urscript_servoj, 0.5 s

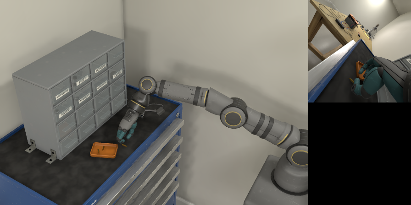R joints -13 62 9 25 32 73 -74, 616 269 27, 12 11 -99, 10 99 12, 7, tips 15 25 90, 15 53 92, 6 36 62. Torso joints 494. Camera 0 1092 922, 42 -70 -58, -85 -52 1
servoj([-0.2224, 1.0815, 0.1507, 0.4330, 0.5609, 1.2702, -1.2984])
rq_move(233)
set_thumb([0.015, 0.025, 0.090])
set_index([0.015, 0.053, 0.092])
set_middle([0.006, 0.036, 0.062])
set_torso([0.494])

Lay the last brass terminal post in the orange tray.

servoj([-0.2173, 1.0917, 0.1582, 0.4876, 0.5653, 1.2181, -1.3355])
rq_move(232)
set_middle([0.006, 0.037, 0.062])
